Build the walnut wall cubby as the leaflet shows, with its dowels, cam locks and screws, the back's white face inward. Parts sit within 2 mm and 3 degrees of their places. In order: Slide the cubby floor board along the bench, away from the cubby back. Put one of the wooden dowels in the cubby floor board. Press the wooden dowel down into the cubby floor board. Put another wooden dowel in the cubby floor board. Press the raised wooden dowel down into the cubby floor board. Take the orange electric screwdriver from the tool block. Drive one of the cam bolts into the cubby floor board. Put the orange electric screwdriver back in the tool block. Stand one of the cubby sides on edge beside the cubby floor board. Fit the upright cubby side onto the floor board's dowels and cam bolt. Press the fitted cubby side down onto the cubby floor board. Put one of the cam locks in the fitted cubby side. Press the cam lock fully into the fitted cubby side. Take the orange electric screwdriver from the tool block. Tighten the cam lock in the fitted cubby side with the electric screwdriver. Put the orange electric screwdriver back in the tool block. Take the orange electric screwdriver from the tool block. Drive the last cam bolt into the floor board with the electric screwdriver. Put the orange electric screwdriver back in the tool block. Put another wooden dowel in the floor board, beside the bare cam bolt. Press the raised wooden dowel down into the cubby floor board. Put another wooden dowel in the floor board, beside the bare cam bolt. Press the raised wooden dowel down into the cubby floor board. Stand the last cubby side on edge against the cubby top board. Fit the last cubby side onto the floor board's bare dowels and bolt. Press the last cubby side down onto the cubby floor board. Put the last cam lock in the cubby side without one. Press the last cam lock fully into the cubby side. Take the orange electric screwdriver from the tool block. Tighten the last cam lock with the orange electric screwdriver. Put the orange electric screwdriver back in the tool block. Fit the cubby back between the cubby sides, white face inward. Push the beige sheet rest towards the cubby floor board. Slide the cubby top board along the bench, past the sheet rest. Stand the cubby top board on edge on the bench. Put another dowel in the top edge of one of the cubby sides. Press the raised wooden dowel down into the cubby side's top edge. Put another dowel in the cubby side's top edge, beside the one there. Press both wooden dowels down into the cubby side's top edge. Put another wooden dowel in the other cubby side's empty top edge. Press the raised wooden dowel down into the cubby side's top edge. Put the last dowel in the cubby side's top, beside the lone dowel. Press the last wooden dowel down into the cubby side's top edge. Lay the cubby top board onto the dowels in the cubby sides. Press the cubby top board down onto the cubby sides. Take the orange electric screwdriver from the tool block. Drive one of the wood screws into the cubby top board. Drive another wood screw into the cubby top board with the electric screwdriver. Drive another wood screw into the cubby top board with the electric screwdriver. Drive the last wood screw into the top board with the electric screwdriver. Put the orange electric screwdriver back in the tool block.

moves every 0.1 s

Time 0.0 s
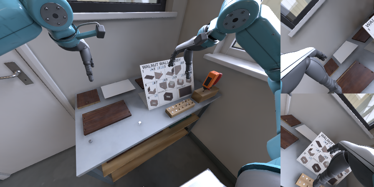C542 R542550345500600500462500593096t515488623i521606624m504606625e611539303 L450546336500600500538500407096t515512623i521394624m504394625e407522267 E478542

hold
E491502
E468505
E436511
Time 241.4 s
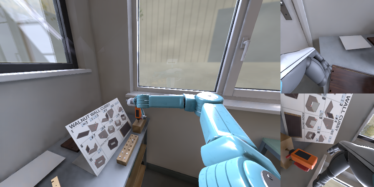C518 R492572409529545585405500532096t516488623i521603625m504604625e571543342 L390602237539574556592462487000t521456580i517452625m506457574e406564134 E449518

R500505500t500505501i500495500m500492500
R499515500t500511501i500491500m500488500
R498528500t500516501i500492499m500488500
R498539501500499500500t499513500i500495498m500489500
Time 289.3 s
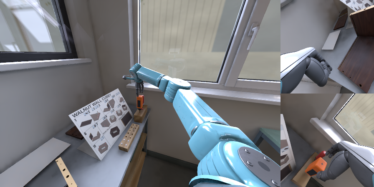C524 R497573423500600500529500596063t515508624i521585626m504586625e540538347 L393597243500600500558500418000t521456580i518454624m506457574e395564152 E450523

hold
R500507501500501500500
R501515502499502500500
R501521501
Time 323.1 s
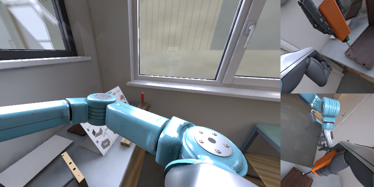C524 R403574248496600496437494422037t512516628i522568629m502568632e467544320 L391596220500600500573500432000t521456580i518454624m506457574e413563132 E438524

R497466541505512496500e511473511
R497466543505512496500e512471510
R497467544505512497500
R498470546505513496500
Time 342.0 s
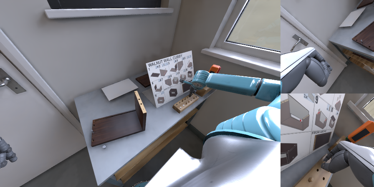C543 R590617373500600500565500576000t515536624i516557626m506544574e618548298 L398589268500600500538500408000t521456580i518454624m506457574e381556179 E463543

Rt500502499i500496498
Rt501506498i501492497m500500498
Rt501511496i502488495m500500497
Rm500500497
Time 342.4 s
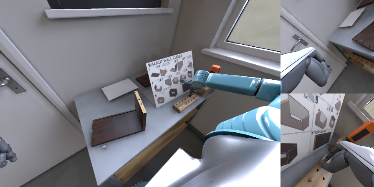C543 R591617373500600500565500576000t515537624i516555625m506544572e618548297 L398589268500600500538500408000t521456580i518454624m506457574e381556179 E463543

Rm500500497
Rm500500497
Rm500500497
Rm500500497
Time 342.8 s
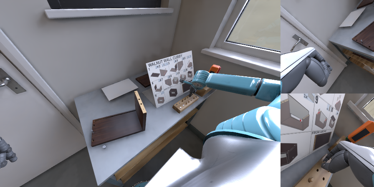C543 R591617373500600500565500576000t515537624i517555625m506544569e618548298 L398589268500600500538500408000t521456580i518454624m506457574e381556179 E463543

Rt500505500i502496499
Rt499504500
Ri501495498m500500499
Rt500504499
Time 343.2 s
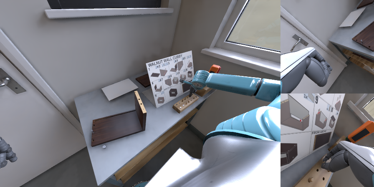C543 R590617373500600500565500576000t514537625i518555625m506544567e618548298 L398589268500600500538500408000t521456580i518454624m506457574e381556179 E463543

Ri500495498
Rt502504500i501496499
hold
hold
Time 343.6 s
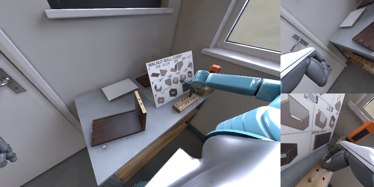C543 R590617373500600500565500576000t514536625i518555625m506544566e618548298 L398589268500600500538500408000t521456580i518454624m506457574e381556179 E463543

hold
hold
R500495500
R500489500
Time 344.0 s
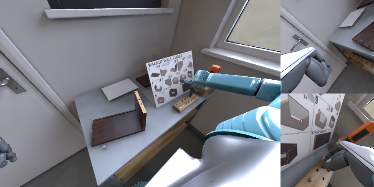C543 R591616373500600500565500576000t514536626i519555625m506544566e618548297 L398589268500600500538500408000t521456580i518454624m506457574e381556179 E463543

R500487500
R500488500
R500493500
R500497500
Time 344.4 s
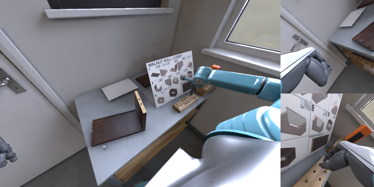C543 R591612373500600500565500576000t515536626i519555625m506544566e618548296 L398589268500600500538500408000t521456580i518454624m506457574e381556179 E463543

hold
R500500500
hold
hold
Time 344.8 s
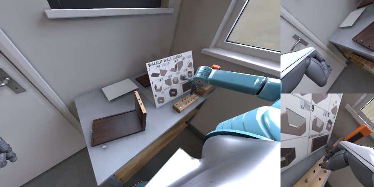C543 R590611373500600500565500576000t515536626i519555625m506544566e618548296 L398589268500600500538500408000t521456580i518454624m506457574e381556179 E463543

hold
R500490500
R500478499
R500464498e503503493
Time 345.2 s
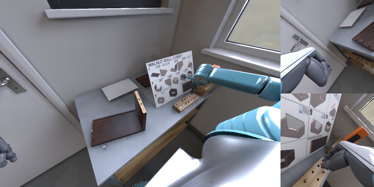C543 R591607372500600500565500576000t515536626i519555625m506544566e619548295 L398589268500600500538500408000t521456580i518454624m506457574e381556179 E463543

R501454496e502503495
R501448494e502501496
R501446493500499499500e500500500
R497446492500496499500
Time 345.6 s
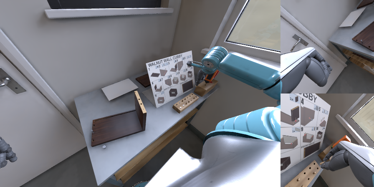C543 R591589371500600500565500576000t515536626i519555625m506544566e619549293 L398589268500600500538500408000t521456580i518454624m506457574e381556179 E463543

R492449490499493500500
R486461488499488500500
R480476487500483500500
R477489487500481500500
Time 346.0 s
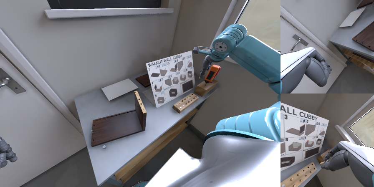C543 R587570366500600500554500584000t515536626i519555625m506544566e619548294 L398589268500600500538500408000t521456580i518454624m506457574e381556179 E463543

R476496488499481500500e501504497
R476500489499481500500e500505498
R477501489500481500500e501505496
R477500488500481500500e500504497
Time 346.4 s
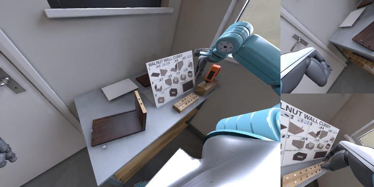C543 R576568360501600500525500597000t515536626i519555625m506544566e620549292 L398588268500600500538500408000t521456580i518454624m506457574e381556179 E463543

R476500488500481501500
R476500488500481501500
R477501488499481500500
R477500489499481500500
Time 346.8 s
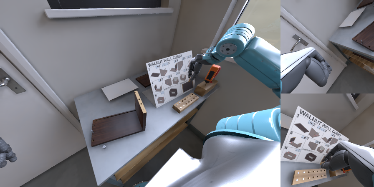C543 R566568355501600500497500600000t515536626i519555625m506544566e620551291 L398589268500600500538500408000t521456580i518454624m506457574e381556179 E463543

R476500489500480501500
R476500488500480501500
R477500488500481500500e498503504
R476500488500481500500
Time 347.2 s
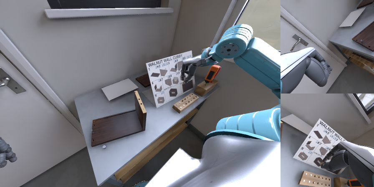C543 R557568351500600500472500596000t515536626i519555625m506544566e620551292 L398589268500600500538500408000t521456580i518454624m506457574e381556179 E463543

R476500489500481501500
R476500488499481501500
R477500488499481500500
R477500489500481500500
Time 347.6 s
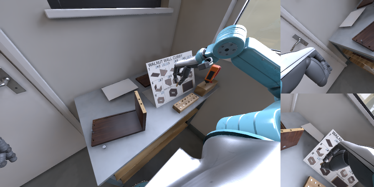C543 R546568345500600500444500583000t515536626i519555625m506544566e618550295 L398589268500600500538500408000t521456580i518454624m506457574e381556179 E463543

R477500489500481500500
R476500488500481500500
R476500488500481501500
R476500488500481501500
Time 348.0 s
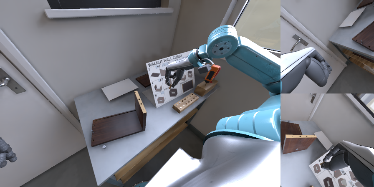C543 R536568340500600500423500564000t515536626i519555625m506544566e617547300 L398589268500600500538500408000t521456580i518454624m506457574e381556179 E463543

R477500489499481500500
R477500489499481500500
R476500488500481501500
R475500487500481501500
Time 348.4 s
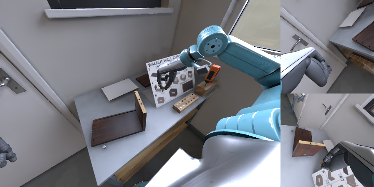C543 R527568336500600500410500544000t515536626i519555625m506544566e613544306 L398589268500600500538500408000t521456580i518454624m506457574e381556179 E463543

R474500487500480500500
R470500487500481500500
R466500487499481500500
R461500485499481500500
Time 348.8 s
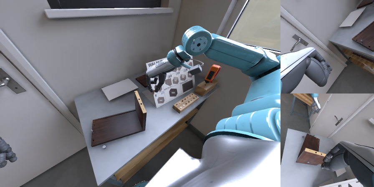C543 R513568329501600500401501513000t515536626i519555625m506544566e605538316 L398589268500600500538500408000t521456580i518454624m506457574e381556179 E463543

R457500484500481500500e465478531 Le500500499
R452500483500481500500
R449500483500481500500
R448505482499481500500
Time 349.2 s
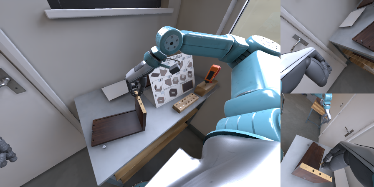C543 R493569322502600500401502485000t515536626i519555625m506544566e587529330 L398589268500600500538500408000t521456580i518454624m506457574e381556179 E463543

R448508485500482501500
R449514488500482501500e445494519
R450520491500483501500e444500515
R453528495500484500500e445507511
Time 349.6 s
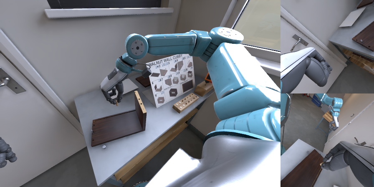C543 R472574316502600500409502460000t515536626i519555625m506544566e563526338 L398588268500600500538500408000t521456580i518454624m506457574e381556179 E463543

R455533498500485500500
R457535500500486501500
R459537501500486501500
R459537502500486500500
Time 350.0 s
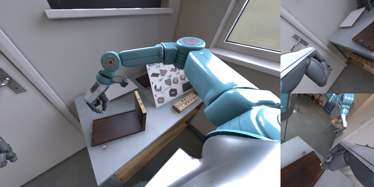C543 R453589316502600500419502441000t515536626i519555625m506544566e541534340 L398589268500600500538500408000t521456580i518454624m506457574e381556179 E463543

R459536502500487500500
R461536501500487501500e452525487
R465534501501488501500
R476531502501492500500
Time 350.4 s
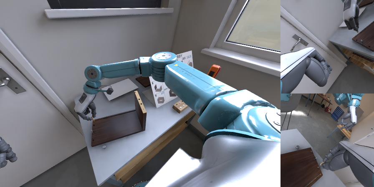C543 R437603316502600500432501426000t515536626i519555625m506544566e520545334 L398589268500600500538500408000t521456580i518454624m506457574e381556179 E463543

R487526501501496500500
R496519501
R499512501
hold
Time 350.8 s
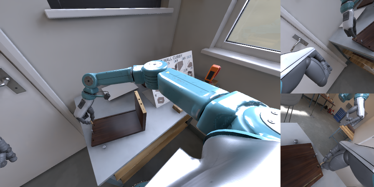C543 R433612316503600500435502424000t515536626i519555625m506544566e515551331 L398589268500600500538500408000t521456580i518454624m506457574e381556179 E463543

hold
R501500500
hold
hold
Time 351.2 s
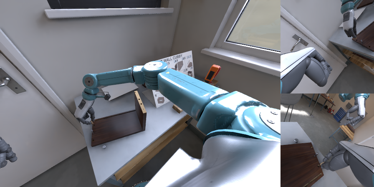C543 R434612316502600501435502424000t515536626i519555625m506544566e515551331 L398589268500600500538500408000t521456580i518454624m506457574e381556179 E463543

hold
R499504500
R499508500
R499509500
R500507500
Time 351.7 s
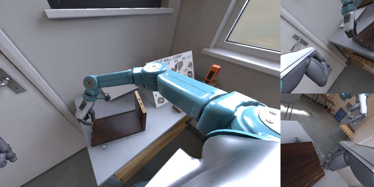C543 R433615316503600500435502424000t515536626i519555625m506544566e515552331 L398589268500600500538500408000t521456580i518454624m506457574e381556179 E463543

R500505500
R500502500
hold
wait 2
R500501500
